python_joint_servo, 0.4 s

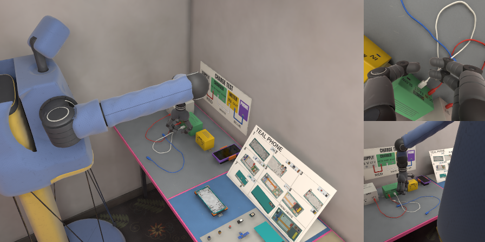R joints 98 5 -121 92 -59 9 36, 717 118 62, -4 2 -100, -78 62 4, 18, tips 0 -20 158, 15 20 159, -15 20 159. Torso joints 748. Camera 68 -1416 1447, 31 72 -62, 92 -40 0
arm.servo_j([1.708, 0.085, -2.107, 1.611, -1.027, 0.152, 0.626])
arm.gripper.move(0.018)
arm.move_thumb(0.000, -0.020, 0.158)
arm.move_index(0.015, 0.020, 0.159)
arm.move_middle(-0.015, 0.020, 0.159)
torso.move(0.748)

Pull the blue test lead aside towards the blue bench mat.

arm.servo_j([1.781, 0.134, -2.247, 1.759, -0.907, 0.142, -0.024])
arm.gripper.move(0.020)
arm.move_thumb(0.000, -0.022, 0.159)
arm.move_index(0.015, 0.020, 0.160)
arm.move_middle(-0.015, 0.021, 0.161)
